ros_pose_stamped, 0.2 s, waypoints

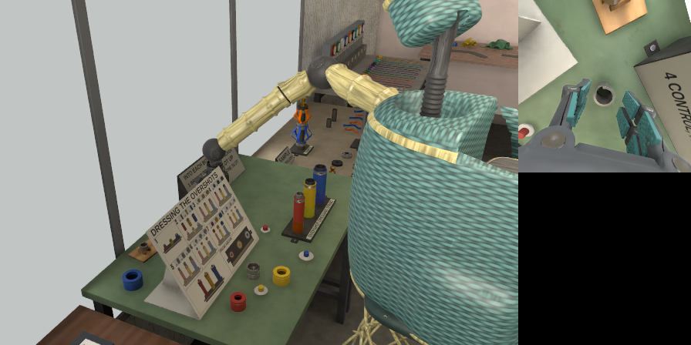R 845 -169 64, 0 -1 -100, 80 -60 0, 55. Base. Camera -237 1031 1064, 52 -71 -47, -81 -59 0
pose: {position: {x: 0.8449, y: -0.1694, z: 0.0639}, orientation: {x: 0.894, y: 0.448, z: -0.002, w: 0.003}}
gripper: {position: 0.0554}
base: {forward: 0.0000, left: 0.0000, turn_left: 0.000}

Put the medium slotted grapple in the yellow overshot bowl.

pose: {position: {x: 0.8456, y: -0.1684, z: 0.0495}, orientation: {x: 0.894, y: 0.448, z: -0.001, w: 0.003}}
